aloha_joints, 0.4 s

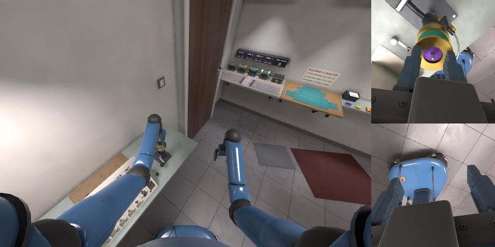R joints 1 14 101 0 -115 -1, 508 -224 233, 0 0 -100, 0 -100 0, 94. L joints -2 33 67 0 -100 0, 630 192 215, 0 0 -100, -5 -100 0, 34. Torso joints 835. Base. Camera 111 2 962, 69 2 -72, 2 -100 0
[-0.043, 0.585, 1.170, 0.000, -1.754, -0.004, 0.37, 0.020, 0.245, 1.761, 0.000, -2.007, -0.020, 1.00, 0.835, 0.000, 0.000, 0.000]

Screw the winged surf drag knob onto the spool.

[0.000, 0.554, 1.291, 0.001, -1.843, -0.025, 0.51, 0.019, 0.245, 1.763, -0.001, -2.008, -0.019, 1.00, 0.835, 0.000, 0.000, 0.000]
